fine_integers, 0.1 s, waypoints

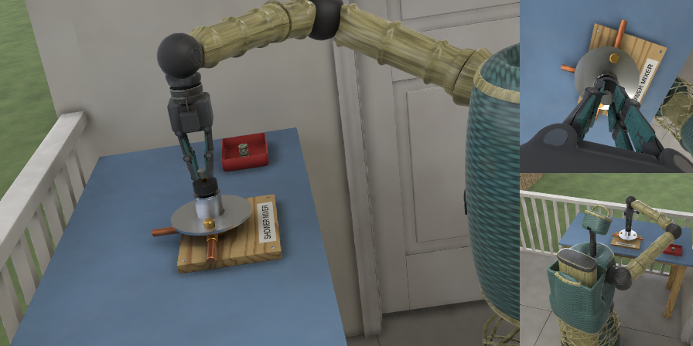R 711 52 164, 0 0 -100, -96 -29 0, 18. Base. Camera 163 1272 702, 30 -87 -39, -95 -27 -15
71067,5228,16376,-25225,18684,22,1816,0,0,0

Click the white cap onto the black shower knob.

71028,5162,15839,-25285,18569,23,0,1,2,0
